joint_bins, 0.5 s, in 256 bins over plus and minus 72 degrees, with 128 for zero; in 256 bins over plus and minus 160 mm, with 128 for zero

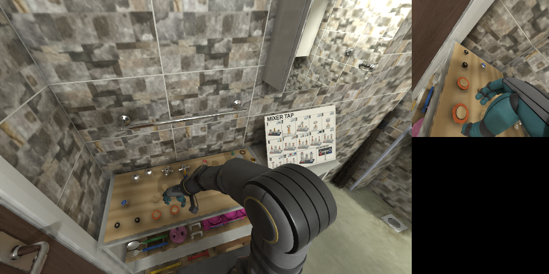R joints 8 2 20 137 69 30 -106, 372 161 70, 2 4 -100, 51 86 4, 45, tips 13 11 105, 20 68 105, 5 68 105. Torso joints 425. Camera 22 136 668, 75 -21 -63, -27 -96 0

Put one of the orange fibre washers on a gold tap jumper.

127 129 128 128 128 127 128 141 128 128 128 128 128 128 128 128 128 128
